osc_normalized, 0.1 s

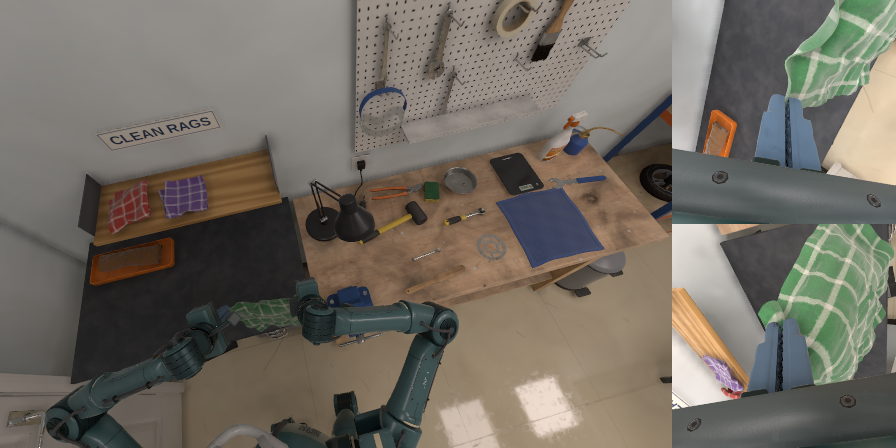R 441 -121 415, 59 15 -80, -81 9 -58, 2. L 441 85 415, 59 -12 -80, -81 -11 -58, 2. Base. Camera 187 -184 1218, 47 -8 -88, -24 -97 -4

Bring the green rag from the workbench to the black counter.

[0.000, 0.000, 0.000, 0.000, 0.000, 0.000, 1.00, 0.000, 0.000, 0.000, 0.000, 0.000, 0.000, 1.00, -0.001, 0.065, 0.000]
